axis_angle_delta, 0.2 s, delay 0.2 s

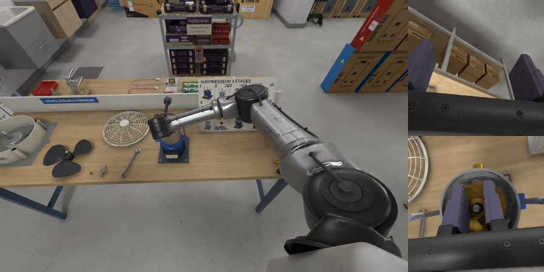R 585 -460 213, 36 -63 -69, -87 -49 0, 20. L 580 193 589, 1 -2 -100, -56 -83 1, 94. Base. Head -62 52. Camera 195 -66 805, 29 -54 -79, -88 -47 0

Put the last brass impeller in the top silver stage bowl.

right gripper: 3.9
base: 0.0 0.0 0.0
